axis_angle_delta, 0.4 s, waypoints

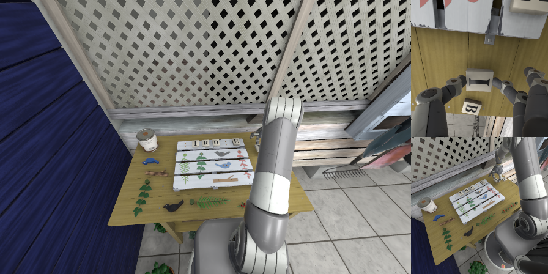R 639 -276 59, 0 0 -100, 100 5 0, 53, tips 0 -40 176, 30 102 173, 0 36 178, -30 101 174. Base. Camera 21 152 810, 70 -4 -71, -6 -100 0

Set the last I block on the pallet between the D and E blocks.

position: 0.4 1.4 1.5; gripper: 3.8; thumb: 0.0 1.0 -0.2; index: 0.0 -0.7 0.3; middle: 0.0 -1.4 -0.3; ring: 0.0 -0.3 0.1
